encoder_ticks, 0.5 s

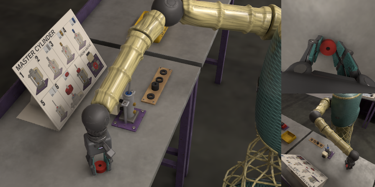R joints 103 -13 68 71 111 71 -47, 685 375 21, 1 0 -100, 81 59 1, 40. Torso joints 609. Base. Camera 298 1273 1227, 19 -72 -67, -97 -26 0
3220,1896,2820,2858,3309,2854,1508,40,609,0,0,2048

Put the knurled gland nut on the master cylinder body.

3229,1906,2837,2867,3309,2871,1439,1,609,0,0,2048
